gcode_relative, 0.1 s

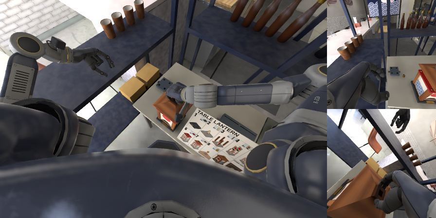R 358 -14 306, 18 -11 -98, 52 85 0, 34, tips 15 23 124, 23 71 125, 6 71 125, -10 42 56, -22 42 51. L 423 321 402, -9 -50 -86, -98 17 0, 40, tips 15 -19 125, 24 -75 126, 6 -74 125, -10 -41 66, -21 -39 60. Base. Head 8 67. Camera 91 9 805, 38 5 -92, 14 -99 0

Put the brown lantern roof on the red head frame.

T1 G91 G1 X0.2 Y-0.3 Z-2.1 A0.0 B0.0 C0.0 S19.1
T2 G91 G1 X0.0 Y0.0 Z0.0 A0.0 B0.0 C0.0 S40.1
